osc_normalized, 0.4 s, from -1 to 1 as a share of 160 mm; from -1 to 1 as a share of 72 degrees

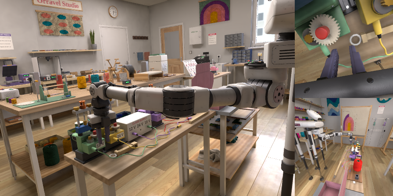R 844 198 101, 6 -1 -100, -42 -91 -1, 24. Camera 288 826 445, 45 -87 -21, -89 -45 -7

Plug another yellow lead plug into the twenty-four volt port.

[-0.238, -0.545, -0.001, -0.002, -0.002, -0.196, 0.57]
